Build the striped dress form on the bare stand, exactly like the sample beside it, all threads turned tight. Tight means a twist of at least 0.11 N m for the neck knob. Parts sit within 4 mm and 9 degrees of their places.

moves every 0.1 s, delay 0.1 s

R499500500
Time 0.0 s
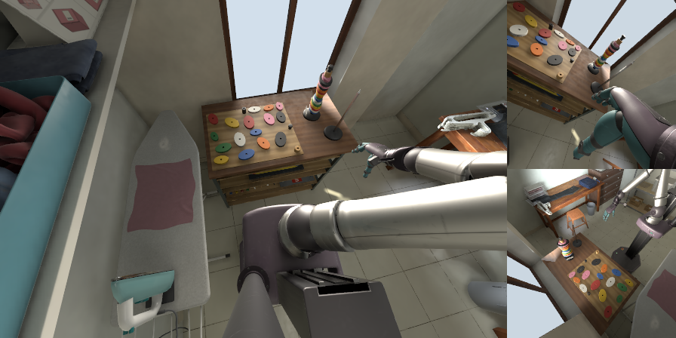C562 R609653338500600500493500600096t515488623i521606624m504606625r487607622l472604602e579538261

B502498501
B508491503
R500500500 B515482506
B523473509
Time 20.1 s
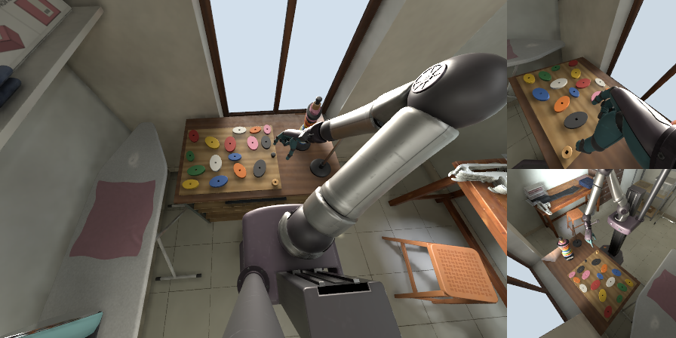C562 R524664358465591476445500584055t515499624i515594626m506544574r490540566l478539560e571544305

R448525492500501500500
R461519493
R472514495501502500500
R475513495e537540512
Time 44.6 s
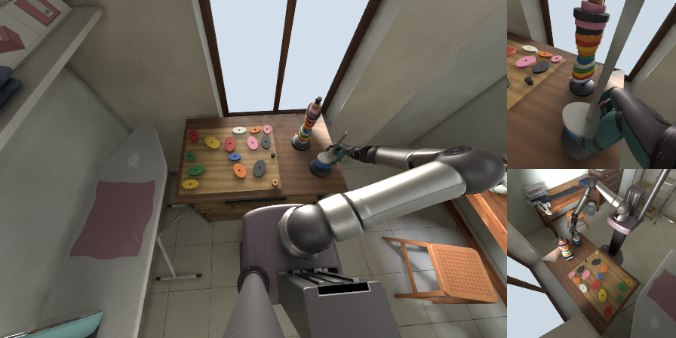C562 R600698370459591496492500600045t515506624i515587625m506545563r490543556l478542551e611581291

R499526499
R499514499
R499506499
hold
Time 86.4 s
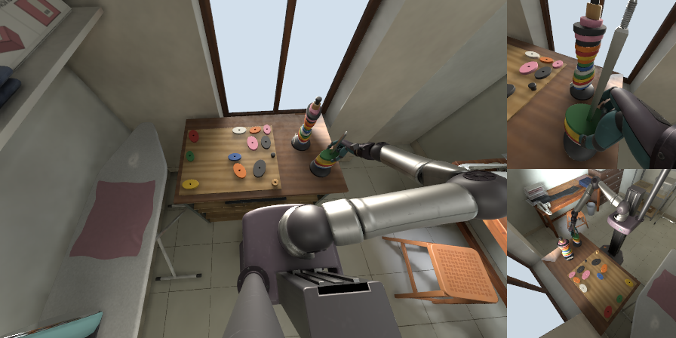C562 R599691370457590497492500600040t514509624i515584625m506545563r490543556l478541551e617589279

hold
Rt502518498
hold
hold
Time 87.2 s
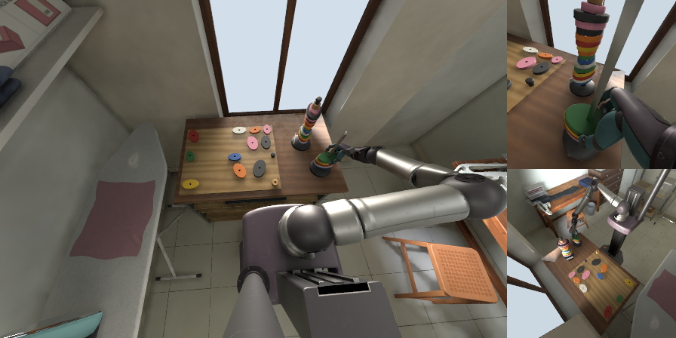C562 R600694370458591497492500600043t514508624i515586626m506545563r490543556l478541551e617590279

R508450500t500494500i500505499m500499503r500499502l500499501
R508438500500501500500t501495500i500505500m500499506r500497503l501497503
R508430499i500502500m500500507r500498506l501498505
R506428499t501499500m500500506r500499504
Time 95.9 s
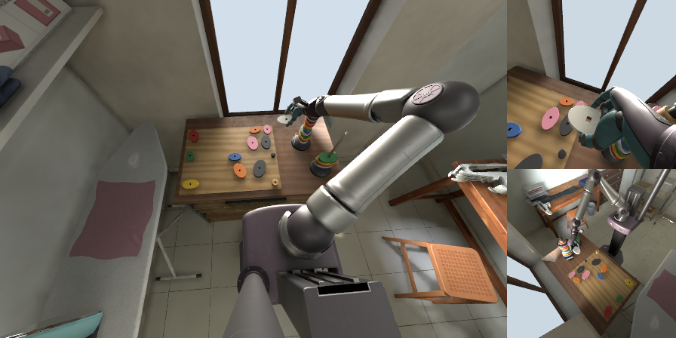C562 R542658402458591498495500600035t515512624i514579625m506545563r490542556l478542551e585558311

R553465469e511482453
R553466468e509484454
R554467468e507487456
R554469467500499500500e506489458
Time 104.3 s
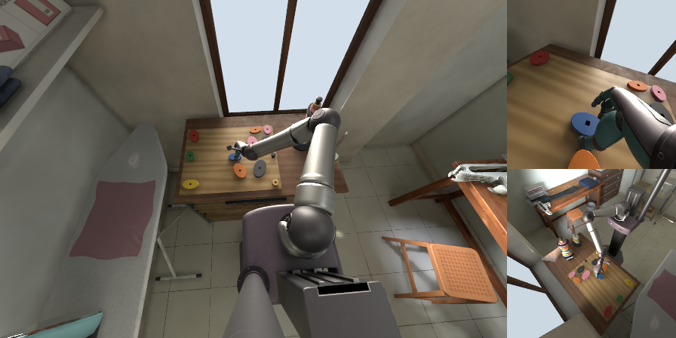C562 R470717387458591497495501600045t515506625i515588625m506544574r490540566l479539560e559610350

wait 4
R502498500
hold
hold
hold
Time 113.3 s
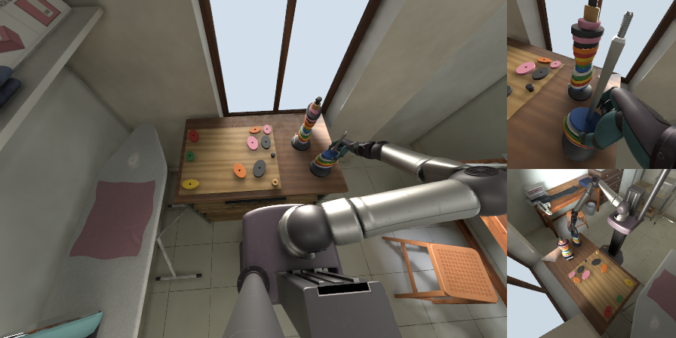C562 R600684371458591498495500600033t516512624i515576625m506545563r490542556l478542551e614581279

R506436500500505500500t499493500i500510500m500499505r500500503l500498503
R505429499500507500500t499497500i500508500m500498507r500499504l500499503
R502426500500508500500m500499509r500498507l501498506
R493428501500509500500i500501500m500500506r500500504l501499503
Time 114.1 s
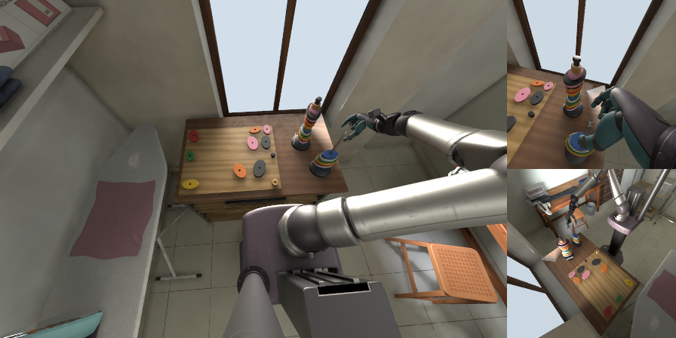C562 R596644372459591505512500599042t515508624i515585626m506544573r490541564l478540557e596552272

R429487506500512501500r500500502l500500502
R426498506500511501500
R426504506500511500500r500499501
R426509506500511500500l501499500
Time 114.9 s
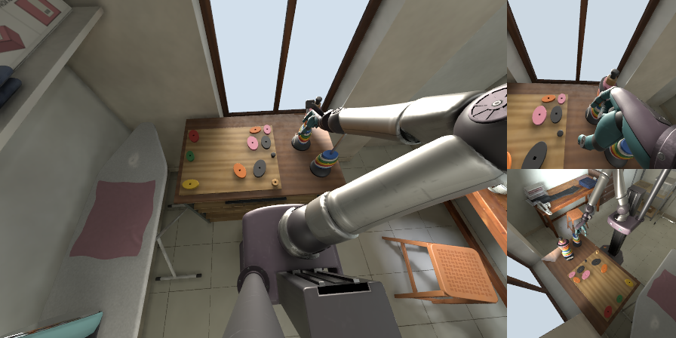C562 R549644377461591515538501593041t515508624i515585626m506544574r490540566l479539559e571535281

R429521506501511500500
R430523506501511500500
R430524506500511500500e471512552
R431526505500511500500
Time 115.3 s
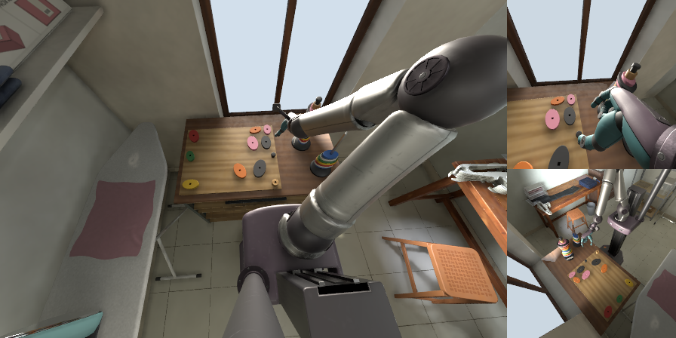C562 R526651380463590521549500587041t515508624i515585626m506544574r490540566l479539559e558534295

R431528505500511499500
R431529505500511499500
R432530505500510500500
R432531505500510500500
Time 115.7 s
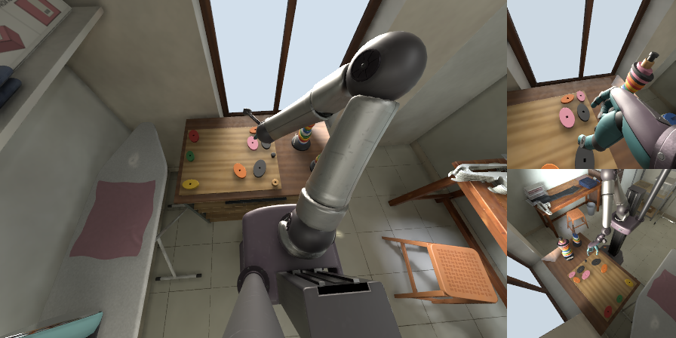C562 R503660383466591525560500580041t515508624i515585626m506544574r490540566l479539559e549541314

R433532504500510500500
R434533505500511500500e450546545
R435533505500511500500e448549539
R435534505500510500500
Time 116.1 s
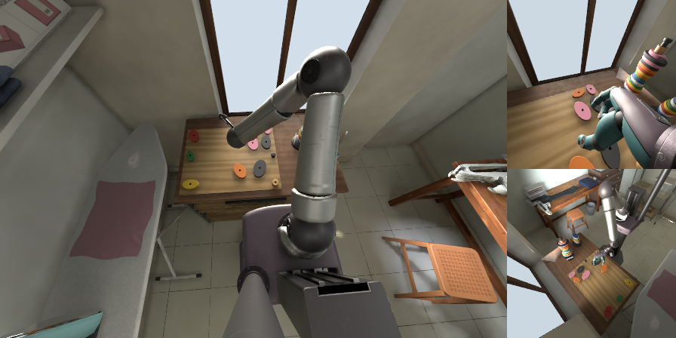C562 R481671385470591529569500572041t515508624i515585626m506544574r490540566l479539559e534555331

R436535505500510500500
R437537505500509500500
R438538506501510500500
R439540506501509500500
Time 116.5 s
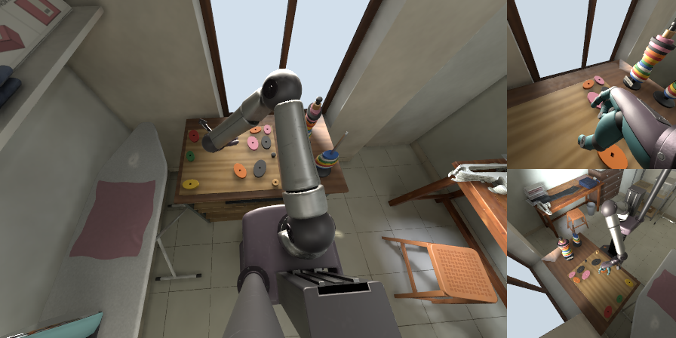C562 R457685387474591532578500563041t515508624i515585626m506544574r490540566l479539559e511576341

R441542505501509501500
R444545504500508501500
R448546504500508501500
R460543503500506500500
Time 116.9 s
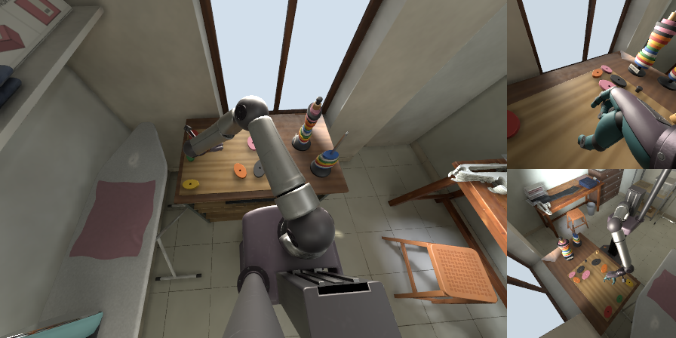C562 R440698389477591535583500555041t515508624i515585626m506544574r490540566l479539559e498591342

R474536502501504500500
R488523501
R496511500501501501500
hold
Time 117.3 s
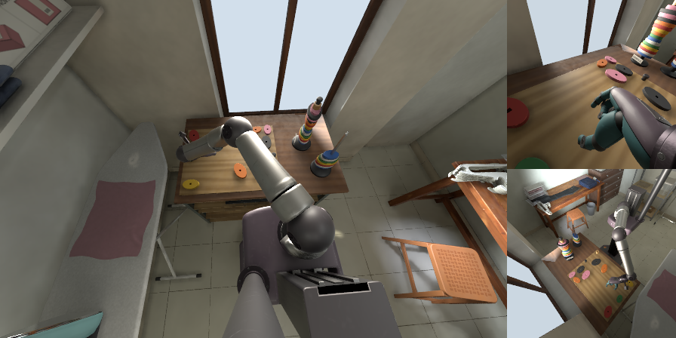C562 R432710390479591536586500551041t515508624i515585626m506544574r490540566l479539559e486608338

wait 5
R502498499
hold
hold
hold
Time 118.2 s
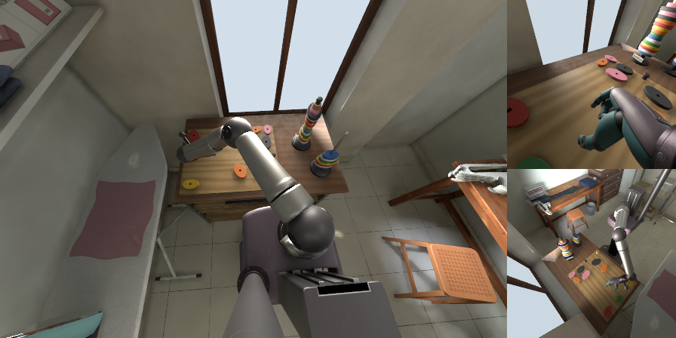C562 R431710390478591536586500551041t515508624i515585626m506544574r490540566l479539559e486608338

B500501500
B500508500
B500521500
B500536500
B500547500
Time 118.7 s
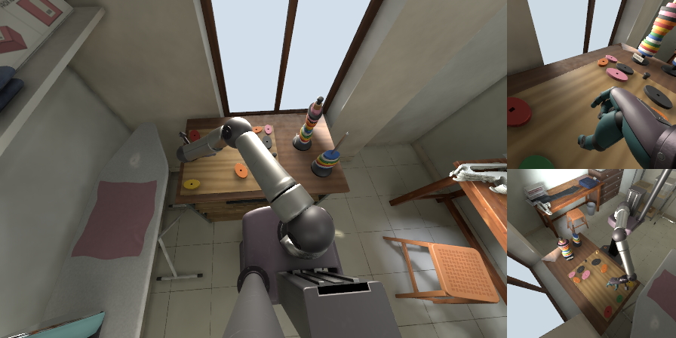C562 R430709390478591536586500551041t515508624i515585626m506544574r490540566l479539559e482608338

B500552500
B500549500
B500541500
R504498500 B500528500
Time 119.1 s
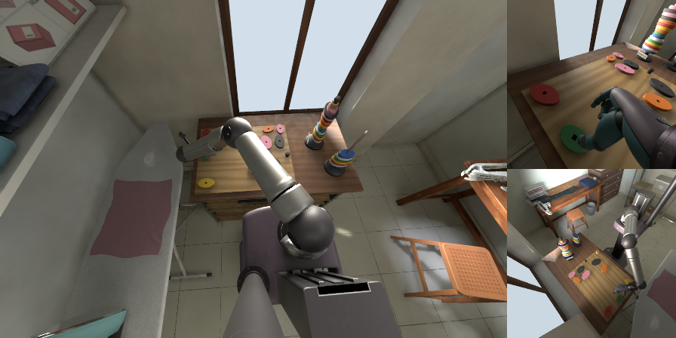C562 R432710390479591536586500551041t515508624i515585626m506544574r490540566l479539559e487608338

B500513500
hold
hold
R501499499
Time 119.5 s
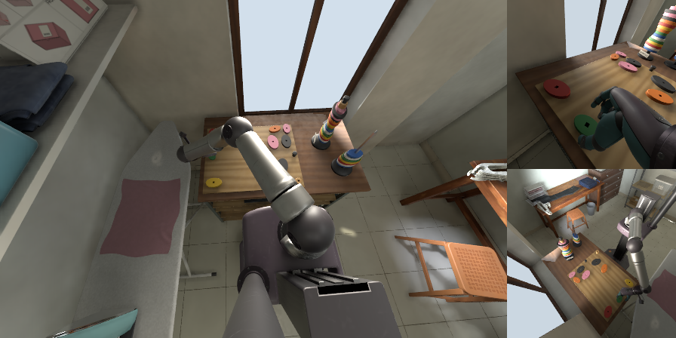C562 R432709390478591536586500551041t515508624i515585626m506544574r490540566l479539559e487608338

hold
hold
hold
hold
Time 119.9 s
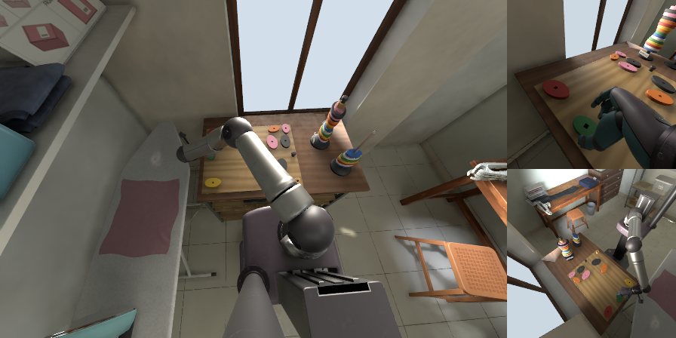C562 R432710390478591536586500551041t515508624i515585626m506544574r490540566l479539559e486608338

R502512500500499500500
R503526500
R503537499500498500500
R502535499
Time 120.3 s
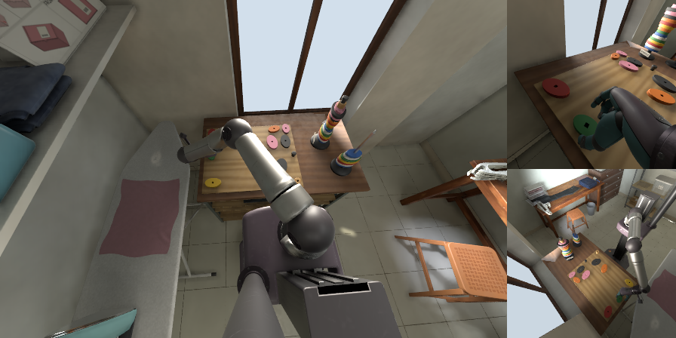C562 R432713390478591536586500552041t515508624i515585626m506544574r490540566l479539559e486611338

R501524499
R501512499
hold
hold
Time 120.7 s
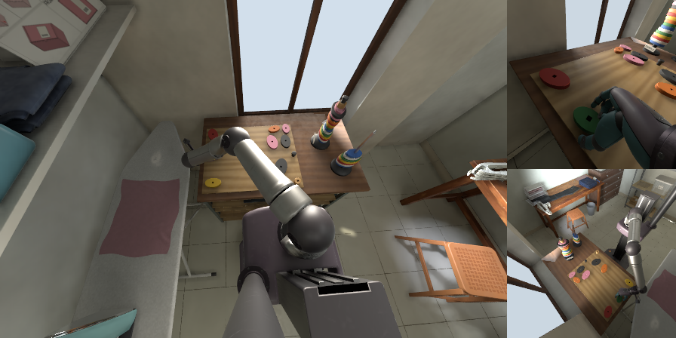C562 R432723390478591536585500553041t515508624i515585626m506544574r490540566l479539559e484618337

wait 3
Rt500505500i500496500
hold
Ri500496500
Rt499504500i500495500
hold
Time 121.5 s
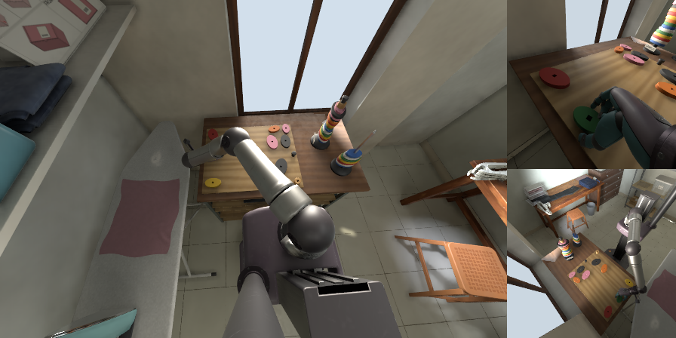C562 R432723390478591536585500553036t516512624i515582626m506544574r490540566l479539559e484618337

Rt499504500i500495500
Ri500495500
Rt500504500i500495500
Rt500504500i500495500
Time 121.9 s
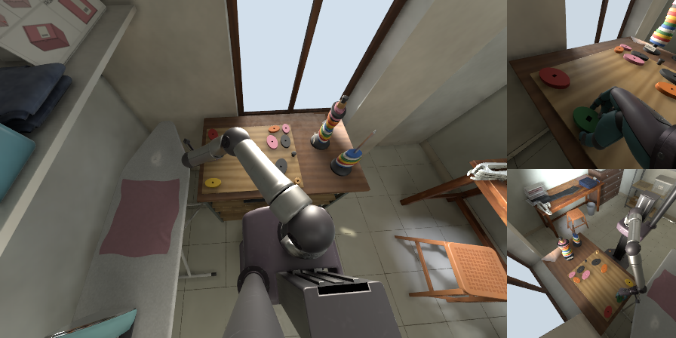C562 R432723390478591536585500553031t515514624i515577626m506544574r490540566l479539559e484618337

Rt499500500i500499500
Rt500506499i501493499m500500499r500500499
Rt500513498i501487497m500500497r500500497l500500498
Rt501518497i502482496
Rm500500497r500500497l501500497
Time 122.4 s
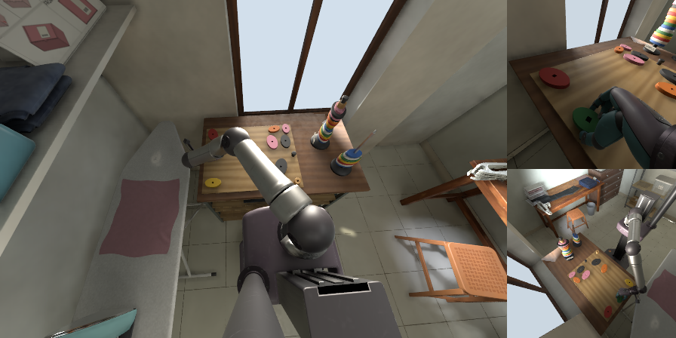C562 R432723390478591536585500553028t515515624i515574625m506544573r490540565l479539559e484618337

Rt501519497i502483497m500500497r500500497
Rm500500497r500500497l501501497
R505493499500499500500m500500497r500500497
R511482498500497500500
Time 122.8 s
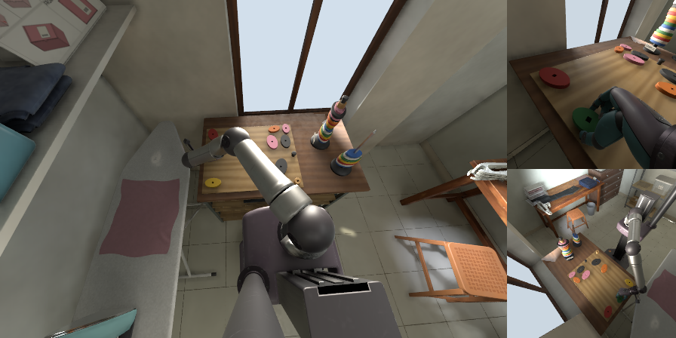C562 R432723390478591536585500553028t516516624i515573625m506544569r491540561l480539555e484618337

R523469498500492500500i502483496m500500497r500500497l500500498
R538460496501486500500
R552458495501481500500m500500497r499501498l500501498
R561460493500477500500
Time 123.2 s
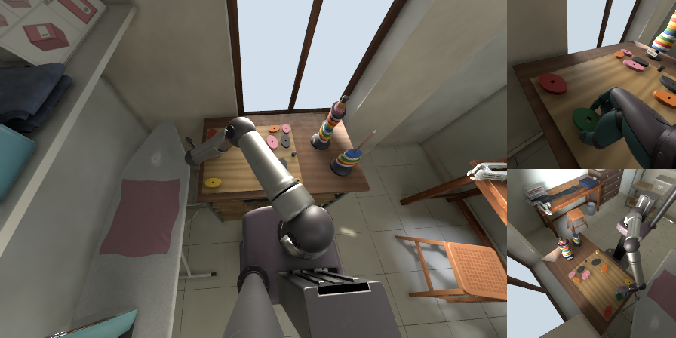C562 R440713390474590534579500561027t515516624i516573626m506544566r491540558l479540553e495601342

R565464491499476500500
R567468490499475500500m500501498r500501499l500501499
R567470490500475500500
R567470490500475500500e565453494
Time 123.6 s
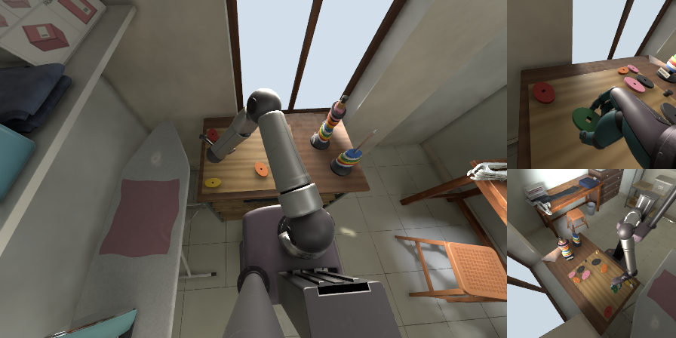C562 R457703388466590527562500578027t515516624i516573626m506544564r490541557l479541552e509585344

R567470490499476500500r500502499e570457490
R567470491499476500500
R567470491500476500500
R566470491500477500500
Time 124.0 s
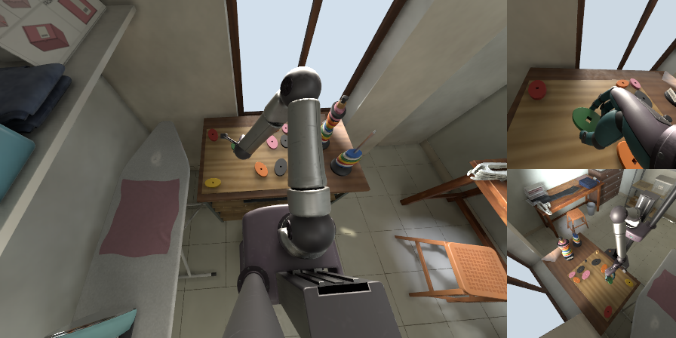C562 R479693385460590516538500592028t515516624i516573626m506545562r490543556l479542551e531569342

R566469491500478500500
R566468491500478500500
R566468491500479500500
R566468491500480500500
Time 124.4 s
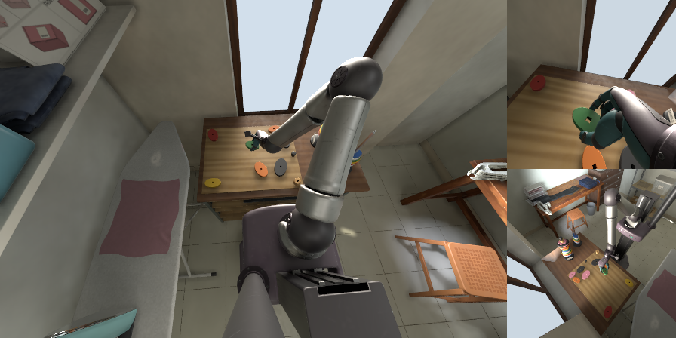C562 R503682382458590504510500599028t515516624i516573626m506545562r490543556l479542551e564558327

R565468492500482500500
R566468493500484500500
R567467493501486500500
R567468492501488500500
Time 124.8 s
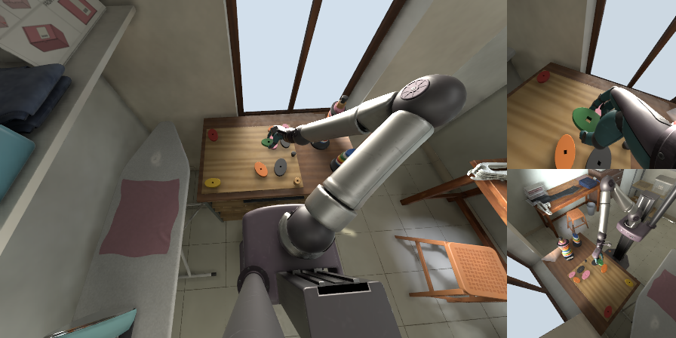C562 R521673379458591496492501600028t515516624i516573626m506545562r490543556l479542551e584558312

R567468492500490500500e554525432
R567470491500492500500e540523438
R566470491500494501500
R566472490
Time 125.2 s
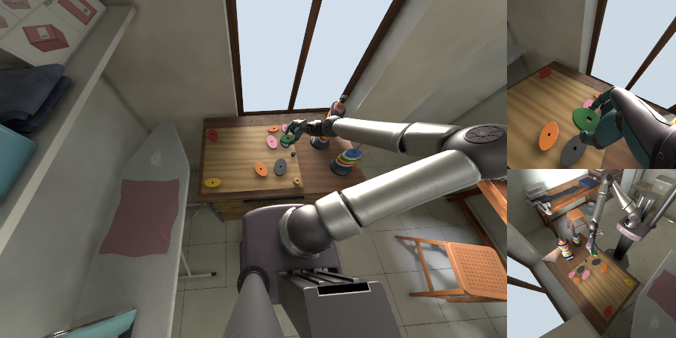C562 R543662377459591491479500598028t515516624i516573626m506545562r490543556l479542551e604566290

R565472490
R565472490
R565472490
R565471490t503518497i501483496
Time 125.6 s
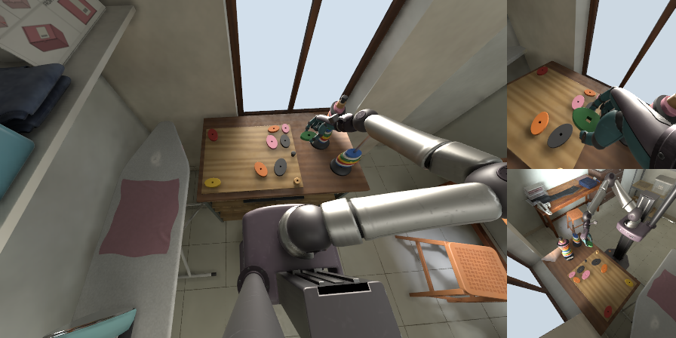C562 R567652374459590490476500597028t515516624i516573626m506545562r490543556l479542551e610571271

R564470490
R563470490
R557472492e504507489
R548476493
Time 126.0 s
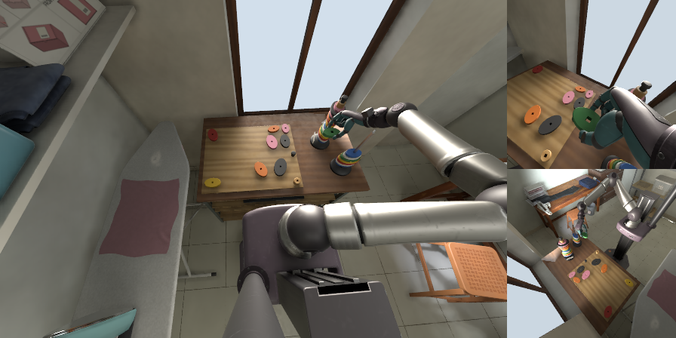C562 R586643371458590490476500597028t517516624i514573625m506545562r490543556l479542551e611572266

R534483495
Rt500519497
R506496498
hold
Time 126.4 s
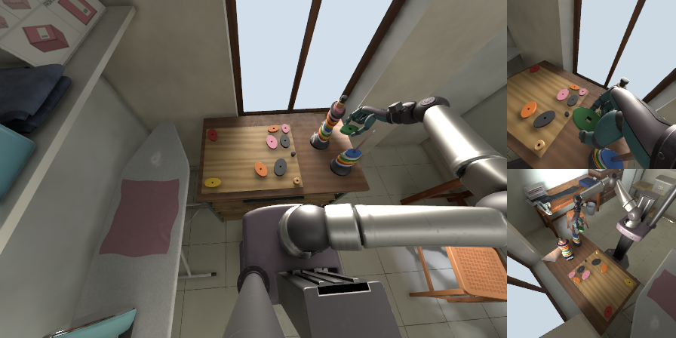C562 R600637369458590490476500597028t517516624i514573625m506545562r490543556l479542551e612574264

hold
Rt500513498i502488498
Rt500508499i501493499
R497500500m500500501
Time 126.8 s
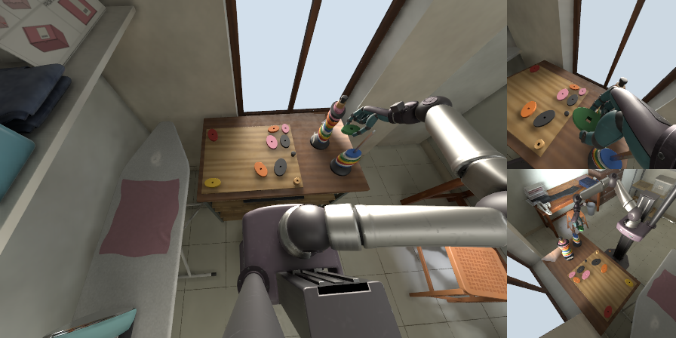C562 R600637369458590490476500597028t515516624i515574626m506545562r490543556l479542551e612574264

Rt500510499i501490498
R497500500t501512499i502488498
Rt501514498i502486497
Rt501516497i502485497m500500499
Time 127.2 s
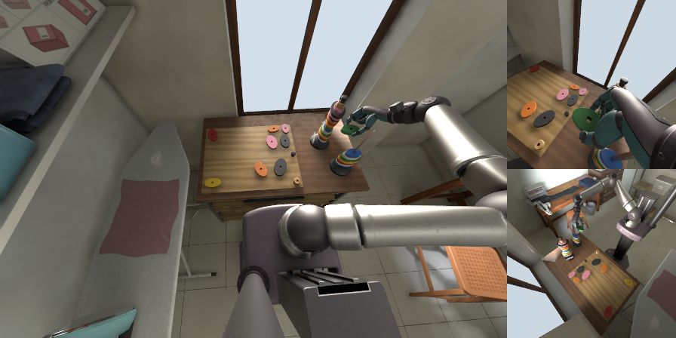C562 R600637369458590490476500597028t515516625i515574625m506545563r490543556l479542551e612574264

Rt501518497i502483496
hold
B500499500
B500491500
B501477500
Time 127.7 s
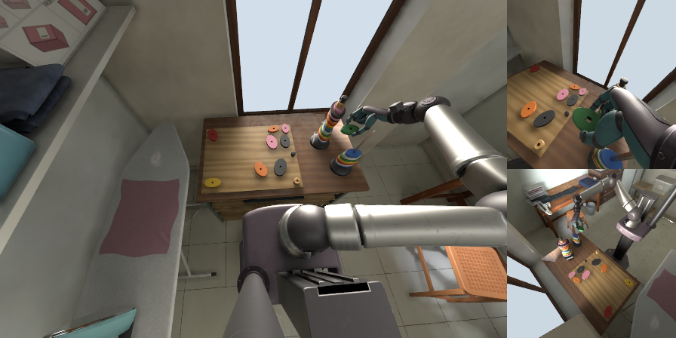C562 R600637370458590490476500597028t515516624i515573625m506545562r490543556l479542551e612574264

B501461500
B501451500
B501447499
B501451499
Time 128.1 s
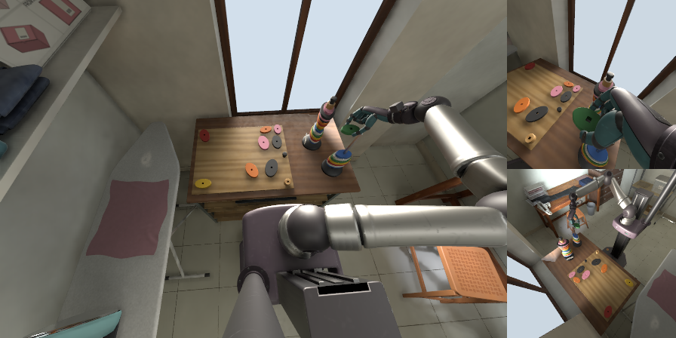C562 R600637369458590490476500597028t515516624i515573625m506545562r490543556l479542551e609574264

B501460500
B501475500
hold
R496499499500500499500
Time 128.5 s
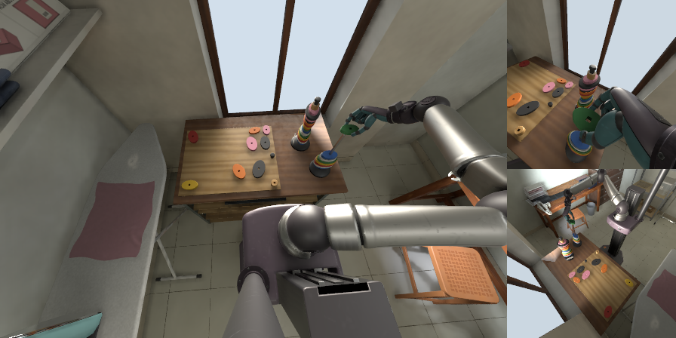C562 R598637369458590490476500597028t515516624i515573625m506545562r490543556l479542551e610574264

hold
hold
hold
hold
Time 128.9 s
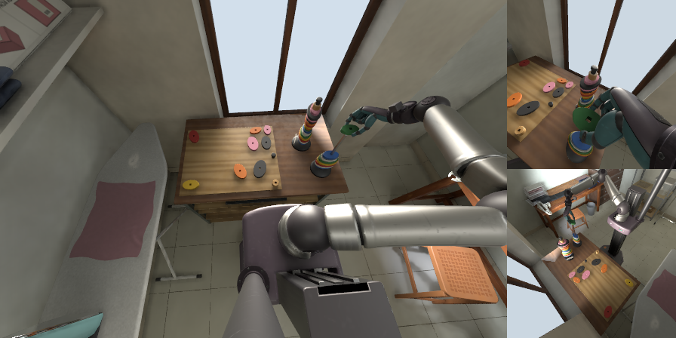C562 R600637369459591490476500597028t515516624i515573625m506545562r490543556l479542551e612574264

hold
hold
hold
Re495490504
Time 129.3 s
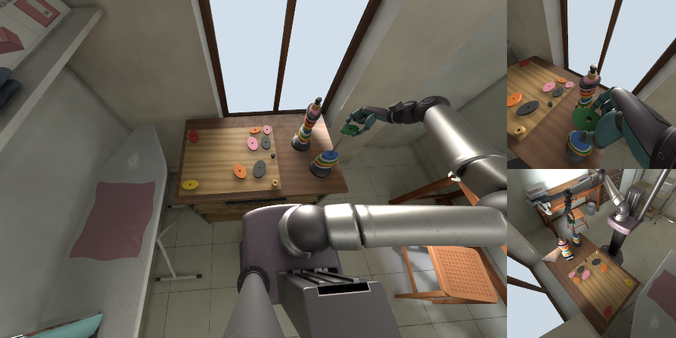C562 R600637370459591490476500597028t515516624i515573625m506545562r490543556l479542551e612574264

Re488477509
Re481467515
Re477463518
Re475465521
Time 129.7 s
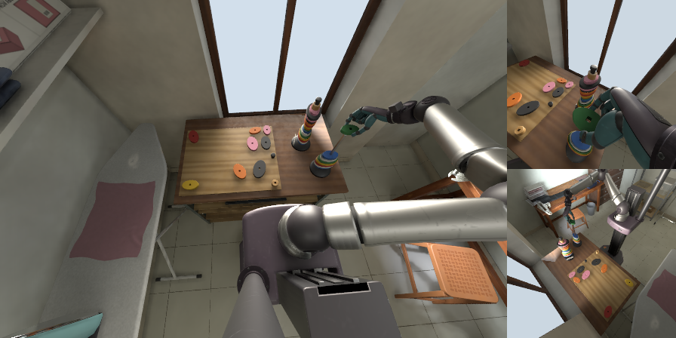C562 R600637370459590490476500597028t515516624i515573625m506545562r490543556l479542551e609569266

Re474467522
Re473470524
Re473472525
Re473475526
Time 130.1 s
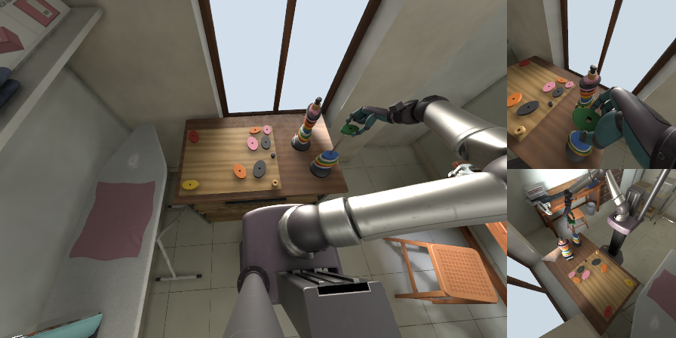C562 R600637370459590490476500597028t515516624i515573625m506545562r490543556l479542551e601557273

R499499499e473478527
Re472480528
Re472483529
Re473486529
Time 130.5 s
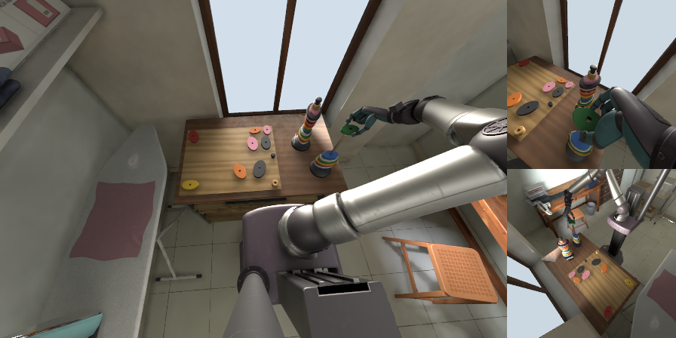C562 R600637369459590490476500597028t515516624i515573625m506545562r490543556l479542551e589548285

hold
Rt502518497
hold
hold
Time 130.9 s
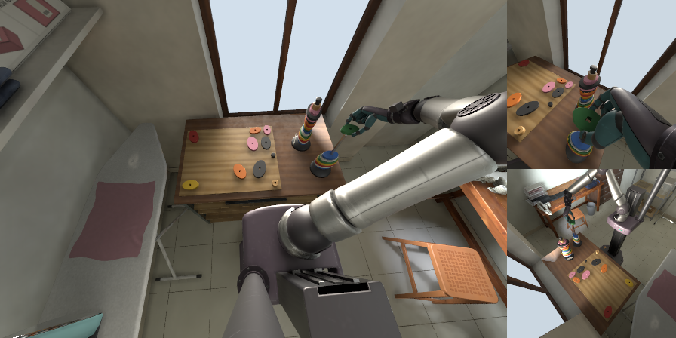C562 R600637369459590490476500597028t515516624i515573625m506545562r490543556l479542551e585546289

hold
R499500499
R499505500500499499500e500501505
R498510500500498499500
R498516500
R498521500
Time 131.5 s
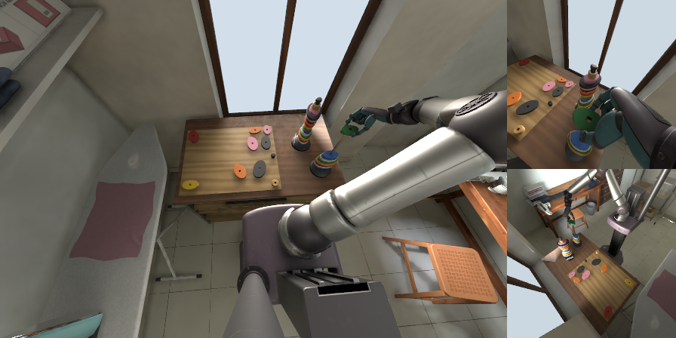C562 R600639370459591489475500597028t515516624i515573625m506545562r490543556l479542551e585546290

R499527499
R499534499
R499546499
R499557499
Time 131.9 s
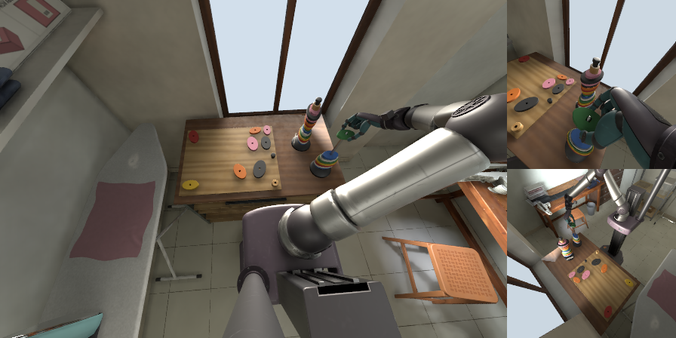C562 R600647370459591489474500597028t516516624i515573625m506545562r490543556l479542551e588550292

R499565499
R499567499
R499560499
R499551498
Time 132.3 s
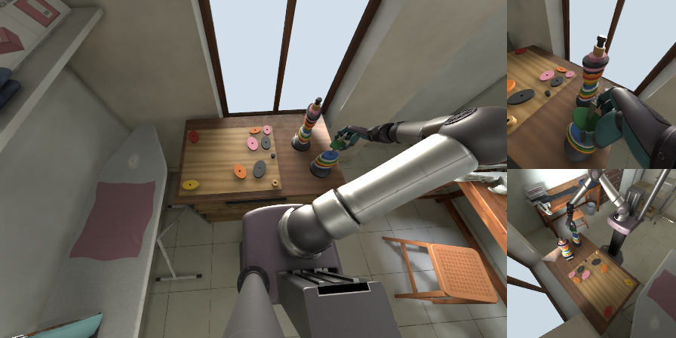C562 R600668370459591489474500597028t516516624i515573625m506545562r490543556l479542551e597561296

R499538498
R499527498
R499515499
hold
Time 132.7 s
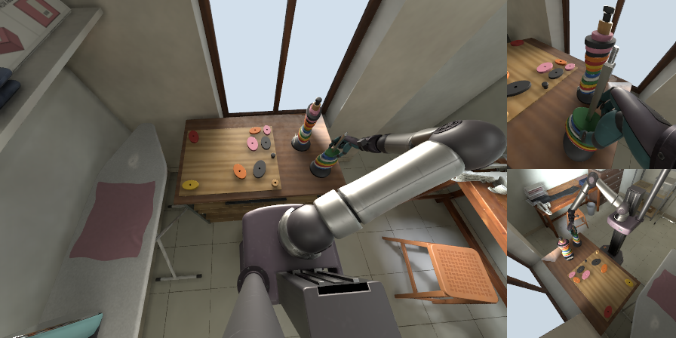C562 R599682370459591489474500597028t516516624i515574625m506545562r490543556l479542551e602570299

hold
hold
Rt501514498i501487498
R500498499t500505499i500496499
R502486499500501500500t500499500i500501500
